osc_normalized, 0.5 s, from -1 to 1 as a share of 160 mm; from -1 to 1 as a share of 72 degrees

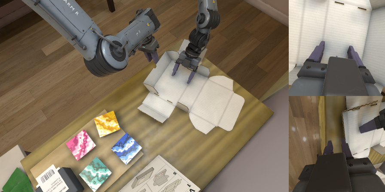R 249 28 56, 33 0 -94, 94 0 33, 29. L 414 32 20, 0 -51 -86, -100 0 0, 74. Base. Camera 525 -438 814, -25 33 -91, 84 53 -4

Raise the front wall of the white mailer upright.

[0.229, -0.002, 0.122, 0.009, -0.199, 0.006, 0.36, 0.000, 0.000, 0.000, 0.000, 0.000, 0.000, -0.59, 0.000, 0.000, 0.000]
